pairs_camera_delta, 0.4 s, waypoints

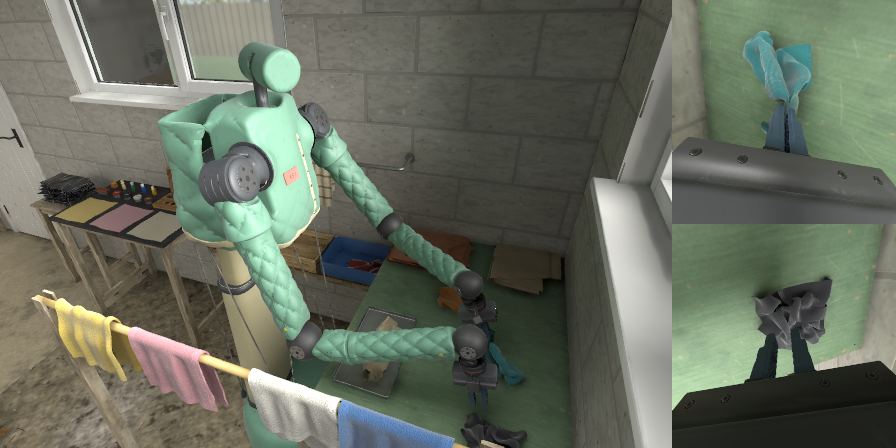R 396 489 1136, 25 89 38, 89 -5 -46, 19. L 498 368 1366, 39 85 35, -83 16 53, 2. Base. Camera 1974, -6 -85 -53

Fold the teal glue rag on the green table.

L: position x=-38 y=+25 z=+36 grip=-1 | base forward=+0 left=+0 turn_left=+0.0
